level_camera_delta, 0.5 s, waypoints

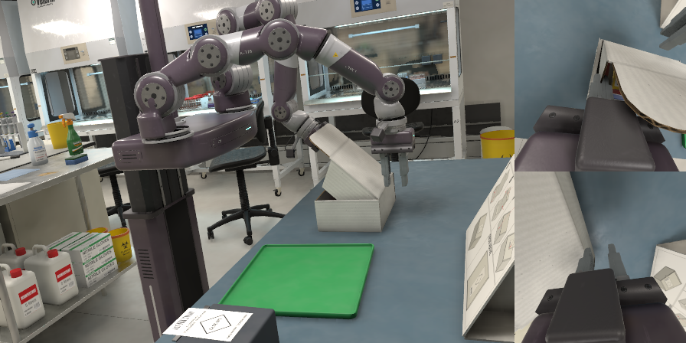R 287 354 1193, 0 100 0, 91 0 -41, 30. L 201 335 1395, 66 69 -28, -35 -4 -94, 2. Base. Camera 461, -3 23 97, 99 14 0

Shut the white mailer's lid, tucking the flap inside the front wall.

R496549510500496500470 L501501500500500500498 B500500500
